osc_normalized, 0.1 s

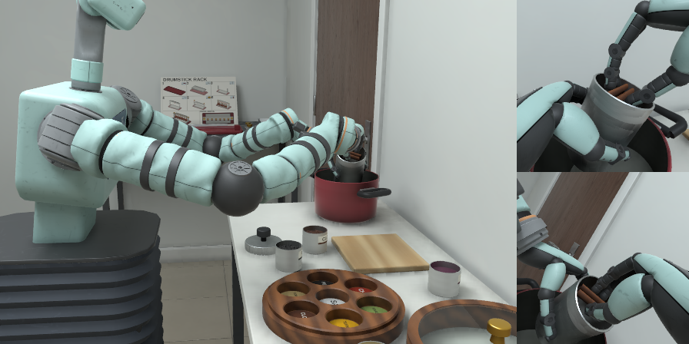R 656 15 173, 20 62 -76, 62 52 59, 14, tips 12 23 105, 18 49 106, 3 50 106. L 662 37 122, 32 -59 -74, -95 -21 -24, 61, tips 14 -4 105, 17 -76 105, 3 -78 105. Base. Camera 305 -1135 411, 11 97 -24, 99 -11 0

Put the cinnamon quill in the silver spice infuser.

[-0.001, -0.003, 0.008, 0.000, 0.000, 0.000, 0.54, 0.000, 0.000, 0.000, 0.001, 0.012, 0.000, 0.000, 0.000, 0.000, 0.000, 0.000, 0.000, 0.000, 0.000, 0.000, -0.15, 0.000, 0.000, 0.000, 0.000, 0.000, 0.000, 0.000, 0.000, 0.000, 0.000, 0.000, 0.000]
